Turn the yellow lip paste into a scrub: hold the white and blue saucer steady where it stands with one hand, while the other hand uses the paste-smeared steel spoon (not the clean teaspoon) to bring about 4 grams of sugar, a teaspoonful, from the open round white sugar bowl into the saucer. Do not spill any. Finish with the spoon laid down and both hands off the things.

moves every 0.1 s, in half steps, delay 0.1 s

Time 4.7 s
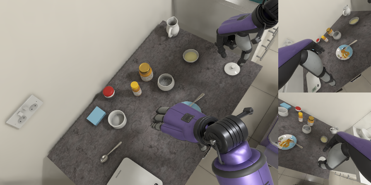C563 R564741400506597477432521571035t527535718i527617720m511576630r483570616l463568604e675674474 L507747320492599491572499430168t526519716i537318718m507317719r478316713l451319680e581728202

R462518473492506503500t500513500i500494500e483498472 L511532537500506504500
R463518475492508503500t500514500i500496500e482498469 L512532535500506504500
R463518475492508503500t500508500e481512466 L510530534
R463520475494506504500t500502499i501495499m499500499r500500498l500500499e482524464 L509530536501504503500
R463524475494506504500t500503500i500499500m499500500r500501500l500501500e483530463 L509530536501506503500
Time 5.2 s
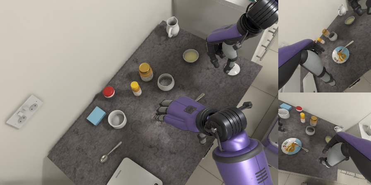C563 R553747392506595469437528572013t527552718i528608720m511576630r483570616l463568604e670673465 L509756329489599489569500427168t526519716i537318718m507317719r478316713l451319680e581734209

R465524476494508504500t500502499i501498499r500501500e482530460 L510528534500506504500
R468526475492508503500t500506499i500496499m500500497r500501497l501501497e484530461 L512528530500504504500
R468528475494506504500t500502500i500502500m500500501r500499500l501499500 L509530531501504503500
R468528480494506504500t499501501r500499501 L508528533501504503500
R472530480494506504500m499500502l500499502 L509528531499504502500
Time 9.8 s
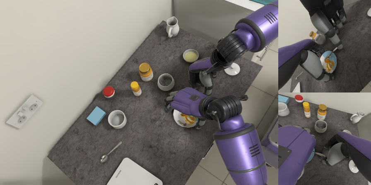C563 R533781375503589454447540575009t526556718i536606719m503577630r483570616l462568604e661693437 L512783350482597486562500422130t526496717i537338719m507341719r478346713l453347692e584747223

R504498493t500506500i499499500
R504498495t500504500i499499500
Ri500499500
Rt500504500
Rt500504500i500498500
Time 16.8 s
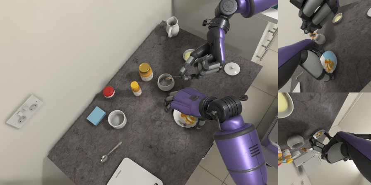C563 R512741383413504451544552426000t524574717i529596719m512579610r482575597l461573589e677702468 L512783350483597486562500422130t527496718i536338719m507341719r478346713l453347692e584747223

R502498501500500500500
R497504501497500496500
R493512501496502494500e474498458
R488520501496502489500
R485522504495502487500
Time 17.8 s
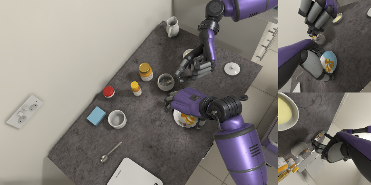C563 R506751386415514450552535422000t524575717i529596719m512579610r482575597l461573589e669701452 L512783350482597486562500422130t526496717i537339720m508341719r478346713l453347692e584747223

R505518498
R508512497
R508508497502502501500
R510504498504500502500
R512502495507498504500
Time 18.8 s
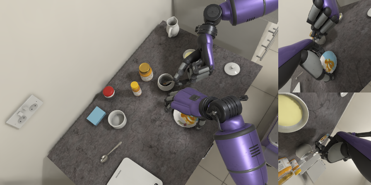C563 R505759386415515449551545427000t523575717i529596719m512579610r482575597l461573589e666701446 L512783350482597486562500422130t527496717i537339720m508341719r478346713l453347692e584747223

R510506494514496511500
R511508496515496510500
R509508500514494509500
R509506500515494510500
R511506496517494511500
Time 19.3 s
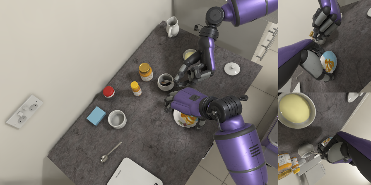C563 R505762385416513448549559436000t523575717i529596719m512579610r482575597l461573589e668702450 L512783350482597486562500422130t527496717i537339720m508341719r478346713l453347692e584747223

R509506495517494511500
R508506497517494511500
R508504497517496511500
R511502496515496510500
R511500496514496509500
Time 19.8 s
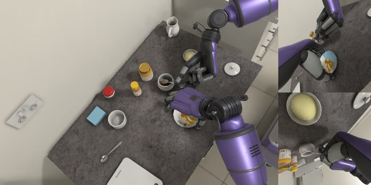C563 R506764384417512446544573449000t523575717i529596719m512579610r482575597l461573589e669701454 L512783350482597486562500422130t527496717i537339720m508341719r478346713l453347692e584747223

R511500496514496507500
R512500493516496508500
R516498490519496511500e495492497
R520498487521496512500e496486505
R521498488521496512500e497488505
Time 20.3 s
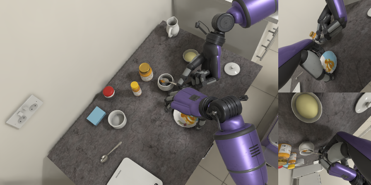C563 R509765382417512445538585462000t523575717i529596719m512579610r482575597l461573589e672699460 L512783350482597486562500422130t527496717i537339720m508341719r478346713l453347692e584747223

R522504486522496513500e498492504
R521508488523496516500e501502503
R520510487524496519500e504518500
R515508492523498520500e506520501
R513500491520498519500e502504501
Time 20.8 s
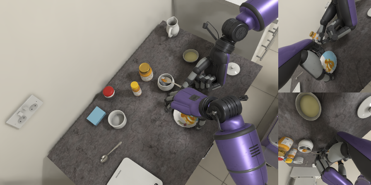C563 R514768379417510445523596482000t523575717i529596719m512579610r482575597l461573589e674693468 L512783350482597486562500422130t527496717i537339720m508341719r478346713l453347692e584747223

R512490488513498515500e490464497
R510484489508500511500e480438486
R507484499504504502500e477440478
Re490484484
hold
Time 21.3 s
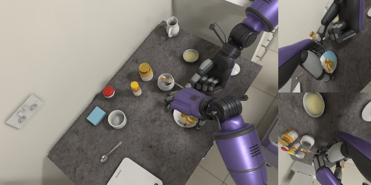C563 R516765377417503444508599493000t523575717i529596719m512579610r482575597l461573589e672676468 L512783350482597486562500422130t527496717i537339720m508341719r478346713l453347692e584747223

hold
R502494501497504496500
R504496497
hold
hold
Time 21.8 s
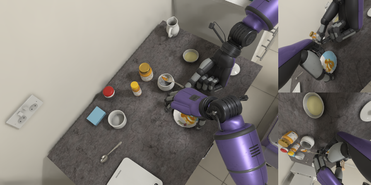C563 R516766378417505444510599494000t523575717i529596719m512579610r482575597l461573589e671674467 L512783350482597486562500422130t527496717i537339720m508341719r478346713l453347692e584747223

hold
hold
hold
hold
hold
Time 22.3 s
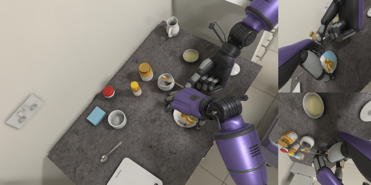C563 R516766378417505444510599493000t523575717i529596719m512579610r482575597l461573589e671674467 L512783350482597486562500422130t527496717i537339720m508341719r478346713l453347692e584747223

R517492497497500496500
R530488497497498496500
R546484496500494496500
R556480494499490493500
R565480490500484491500
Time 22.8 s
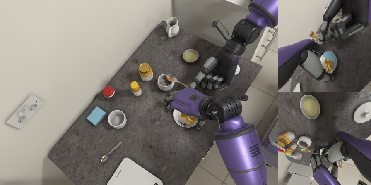C563 R523764378419507441514599494000t523575717i529596719m512579610r482575597l461573589e674672472 L512783350482597486562500422130t527496717i537339720m508341719r478346713l453347692e584747223

R571482488501478494500
R574482485503472495500
R574484480503470495500
R566488474504468495500
R553496464504466495500
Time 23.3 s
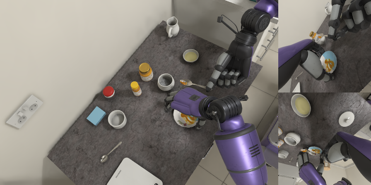C563 R543761374433515427523597499000t523575717i529596719m512579610r482575597l461573589e682675483 L512783350482597486562500422130t527496717i537339720m508341719r478346713l453347692e584747223

R527504453503468499500e487576472
R507512444502474501500
R496520440503478499500
R490520442503480499500
R483520454506478501500e461552425
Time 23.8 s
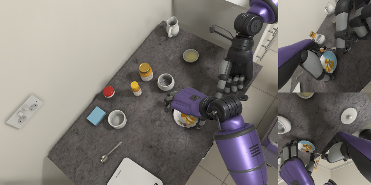C563 R548764360454520413526596509000t523575717i529596719m512579610r482575597l461573589e679684477 L512783350482597486562500422130t527496717i537339720m508341719r478346713l453347692e584747223

R482524469511478501500e460554418
R480520490519480498500e461538416
R482514505526482497500e457508415 Lt499490501m499503500
R485510513532486498500e455478418
R486508511537488502500e462476423
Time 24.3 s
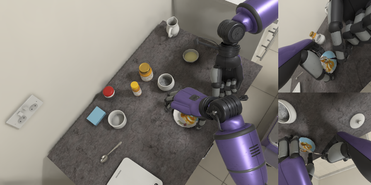C563 R545771357475535410525593529000t523575717i529596719m512579610r482575597l461573589e668691458 L512783350482597486562500422130t526496717i537339720m507341719r478346713l453347692e584747223

R489508513538488505500e468484429
R494510513537486507500e472494433
R495510511536486509500e478498440
R496508509535484510500e481494444
R495504511532482511500e482500447
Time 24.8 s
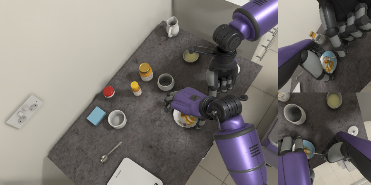C563 R543776361485561422514579559000t523575717i529596719m512579610r482575597l461573589e662685444 L512783350482597486562500422130t526496718i537339720m507341719r478346713l453347692e584747223

R492500516532482511500e486500451
R491502518530480512500e487502458
R489500522527476513500e493510468
R489500523522474513500e494512475
R486500524522474515500e495506482 Lt502491501
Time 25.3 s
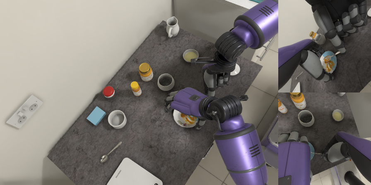C563 R540778367494578438492562578000t523575717i529596719m512579610r482575597l461573589e659683436 L512783350482597486562500422130t525496718i537339720m506341719r478346713l453347692e584747223

R484500523522472515500e502518487
R485498522521474517500e503522495
R487500518522476519500e506520505
R488502516520476523500e506528514
R489504513519478525500t501516494i502485495e510538520
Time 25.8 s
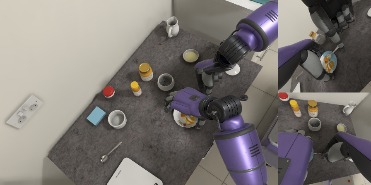C563 R536779374497588453463543583000t523575717i529596719m512579610r482575597l461573589e659684437 L512783350483597486562500422130t527496718i537339720m506341719r478346713l453347692e584747223

R489504514518480527500e515544528
R489504513517480528500e518546531
R491504509517482528500e520554528
R492502507512486526500e519550525
R496504505508488520500e519546520
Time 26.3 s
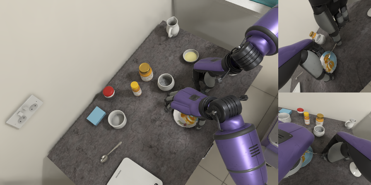C563 R532781378483593467441517579000t523575717i528596719m512579610r482575597l461573589e664692446 L512783350483597486562500422130t527496718i537339720m507341719r478346713l453347692e584747223

R499500502505494513500 Lt500490500m501502499
R503500499500498504500
hold
hold
hold
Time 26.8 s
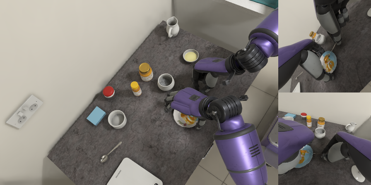C563 R531781379478593469436511576000t523575716i528596719m512579610r482575597l461573589e666697450 L512783350482597486562500422130t526496717i537339720m507341719r478346713l453347692e584747223

hold
hold
hold
hold
hold
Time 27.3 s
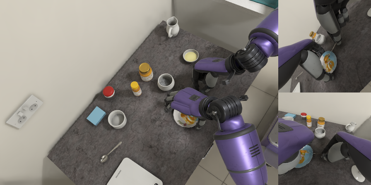C563 R531781379478592469436511576000t523575716i528596719m512579610r482575597l461573589e666697450 L512783350482597486562500422130t526496717i537339720m507341719r478346713l453347692e584747223

hold
R512490499495506496500
R521480502490514488500
R530472503486520484500
R535470501483522480500
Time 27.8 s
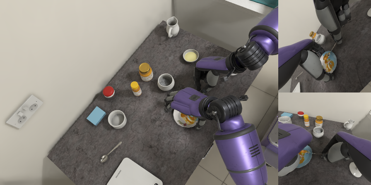C563 R534779379480592466443518580000t523575716i528596719m512579610r482575597l461573589e666696450 L512783350482597486562500422130t526496717i537339720m507341719r478346713l453347692e584747223

R536472500481524480500
R535474501481524480500e495498491
R533476501479524479500e495478497
R530476501479524479500e494466499
R525472503479522479500e491464496
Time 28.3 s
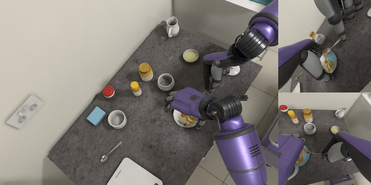C563 R543772379485587453468541585000t523575716i528596719m512579610r482575597l461573589e667694452 L512783350482597486562500422130t526496717i537339720m507341719r478346713l453347692e584747223

R524470505479522479500e492472494
R522470506480524481500e492480494
R520472505480524481500e492476494
R516472503478522481500e493480492
R514470503478522481500e495480493
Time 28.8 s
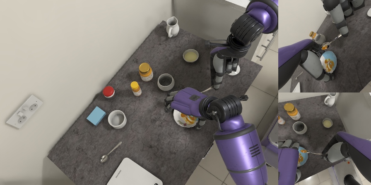C563 R548764379485579440496560580000t523575716i528596719m512579610r482575597l461573589e666686455 L512783350482597486562500422130t526496717i537339720m507341719r478346713l453347692e584747223

R512472503477524482500e491482491
R507474504478524485500e495490493
R505476503478524485500e495490493
R504478502477524484500e494496490
R498478499478524487500e495510488
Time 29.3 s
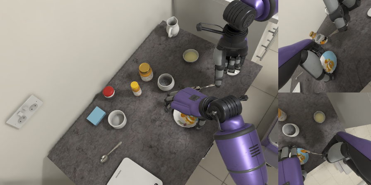C563 R550757378480567429523574563000t523575716i528596719m512579610r482575597l461573589e667680458 L512783350482597486562500422130t526496717i537339720m507341719r478346713l453347692e584747223

R495480497477524489500e495506491
R494484495477526489500e498502495
R490484493476526490500e495514491
R487488494476526490500e498520490
R484490492475526492500e495514491
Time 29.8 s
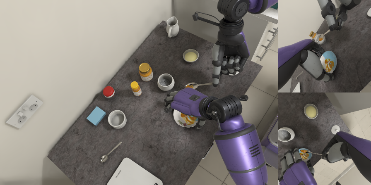C563 R547752377468554422545581538000t523575716i528596719m512579610r482575597l461573589e668680461 L512783350482597486562500422130t526496717i537339720m507341719r478346713l453347692e584747223

R481488493475526492500e497516492
R480488495477526493500e496526489
R477490498477526493500e498518490
R475490497476526495500e495516491
R472490498476526495500e495528487
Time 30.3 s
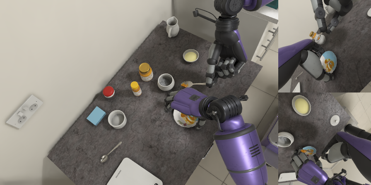C563 R539749375452540422558581506000t523575716i528596719m512579610r482575597l461573589e670682463 L512783350482597486562500422130t526496717i537339720m507341719r478346713l453347692e584747223

R471492499477526493500e496526485
R468490502475528492500e496520485
R467490504476528495500e495526487
R466490506476528495500e496532485
R463494507476528495500e494528481
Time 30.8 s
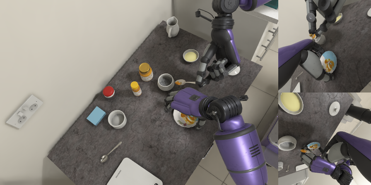C563 R529746375435528429561574473000t523575716i528596719m512579610r482575597l461573589e671685464 L512783350482597486562500422130t526496717i537339720m507341719r478346713l453347692e584747223

R461494508476528495500e493524479
R461496508478528496500
R458498508478528496500
R457498510478528496500e489536468
R463498511482524496500e488518470
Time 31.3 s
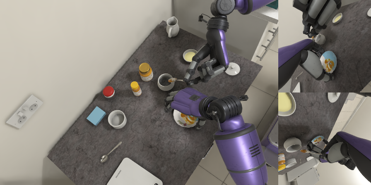C563 R516744378420519443556560443000t523575716i528596719m512579610r482575597l461573589e671690463 L512783350482597486562500422130t526496717i537339720m507341719r478346713l453347692e584747223

R473498509486520497500e486508473
R487498505e490506475
hold
hold
hold
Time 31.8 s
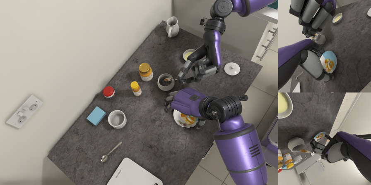C563 R510745380415517451550554432000t523575716i528596719m512579610r482575597l461573589e671690462 L512783350482597486562500422130t526496717i537339720m507341719r478346713l453347692e584747223

R500502504495502497500t502515495i503484494
R497508512490504493500
R494516517486506489500
R492520516484506488500
R493522514484506488500
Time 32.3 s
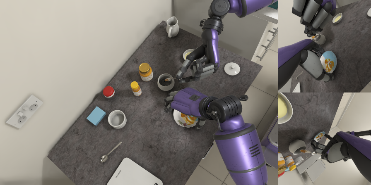C563 R508747383414518452551544426000t523575717i529596719m512579610r482575597l461573589e670693460 L512783350482597486562500422130t526496717i537339720m507341719r478346713l453347692e584747223

R493522514486506489500
R497522512489506490500
R501520507494506495500
R504518500497506496500
R505514498
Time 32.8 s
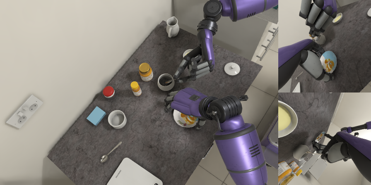C563 R506754387415521452553530421000t523575717i529596719m512579610r482575597l461573589e666698449 L512783350482597486562500422130t526496717i537339720m507341719r478346713l453347692e584747223

R507508499504502502500
R509504500504500500500
hold
R511496496504500500500
R512500495509498504500
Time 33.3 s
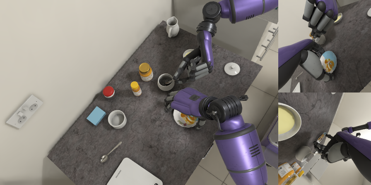C563 R505757387415522452553531421000t523575717i529596719m512579610r482575597l461573589e665699446 L512783350482597486562500422130t526496717i537339720m507341719r478346713l453347692e584747223

R512504495514498509500
R511508496515496510500
R513508495515494510500
R512506499516492508500
R512504497518492509500
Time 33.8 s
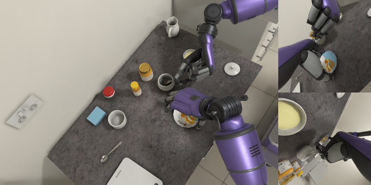C563 R506760386415521451553545428000t523575717i529596719m512579610r482575597l461573589e666699448 L512783350482597486562500422130t526496717i537339720m507341719r478346713l453347692e584747223

R511504496518492509500
R512508495520492510500
R511508492520494510500
R510506494518494509500
R510502494518494509500
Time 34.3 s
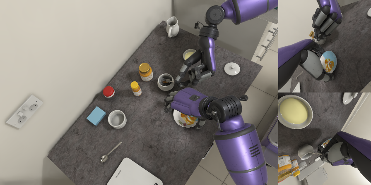C563 R507763385417521449552561440000t523575717i529596719m512579610r482575597l461573589e667696451 L512783350482597486562500422130t526496717i537339720m507341719r478346713l453347692e584747223

R509500495517494506500
R507500495516496508500e485492472
R509502491514496509500e492496480
R512502488514498511500e498502495
R516500486515498514500e502502505
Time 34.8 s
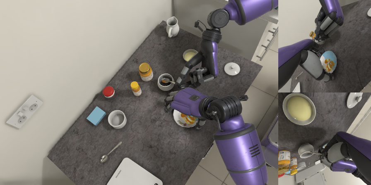C563 R508764383417521448548573452000t523575717i529596719m512579610r482575597l461573589e668693455 L512783350482597486562500422130t526496717i537339720m507341719r478346713l453347692e584747223

R519500485514498516500
R521504484515498514500
R519508485519496516500
R519508485520496519500e504516502
R518510486521498521500e507524504
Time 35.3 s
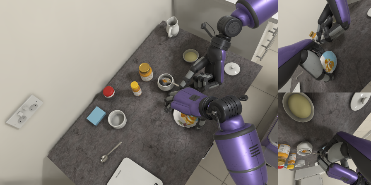C563 R512766379415515450535587466000t523575717i529596719m512579610r482575597l461573589e671688464 L512783350482597486562500422130t526496717i537339720m507341719r478346713l453347692e584747223

R515508487520498523500e502506501
R512498488517498520500e490470493
R512492490512500512500e485452486
R510486494509502504500e482456478
R506486496504502500500e489482481
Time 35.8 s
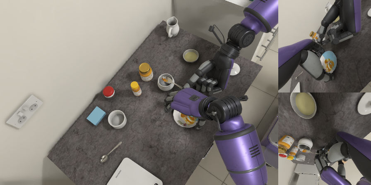C563 R515766377414504450516597481000t524575717i529596719m512579610r482575597l461573589e671678467 L512783350483598486562500422130t526496717i537339720m507341719r478346713l453347692e584747223

R504488500502504496500
hold
R503496495
R503498495
hold
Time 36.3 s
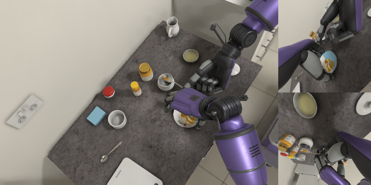C563 R515765377413505450515597483000t524575717i529596719m512579610r482575597l461573589e669668464 L512783350483597486562500422130t526496717i537339720m507341719r478346713l453347692e584747223

hold
hold
hold
hold
hold
